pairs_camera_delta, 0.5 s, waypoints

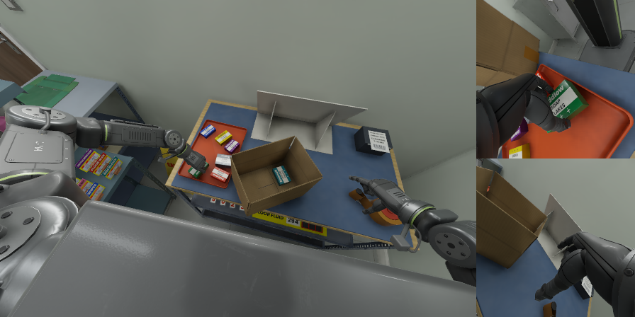R 351 104 473, -6 27 96, -22 -94 25, 61, tips 12 -11 103, 13 89 103, 5 37 62, -8 34 55, -18 33 50. L -179 42 739, -2 27 96, -82 -55 14, 34, tips 13 -7 104, 13 -70 105, 5 -36 60, -8 -34 53, -18 -33 48. Base. Head 12 60. Camera 1556, 0 -50 -87

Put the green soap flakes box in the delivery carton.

R: position x=+0 y=+0 z=+0 thumb thumb_x=+0 thumb_y=-1 thumb_z=+1 index index_x=+0 index_y=-1 index_z=+0 middle middle_x=+0 middle_y=+0 middle_z=+0 ring ring_x=+0 ring_y=+0 ring_z=+0 little little_x=+0 little_y=+0 little_z=+0 | L: position x=+37 y=-62 z=-125 rotation rx=-6.2 ry=-8.1 rz=-4.1 grip=-15 thumb thumb_x=+0 thumb_y=-13 thumb_z=-1 index index_x=+1 index_y=+13 index_z=-1 middle middle_x=+0 middle_y=+0 middle_z=-3 ring ring_x=+0 ring_y=+0 ring_z=-3 little little_x=+0 little_y=+0 little_z=-3 | base forward=+0 left=+0 turn_left=+0.0 | head pan=-0.1 tilt=+0.0
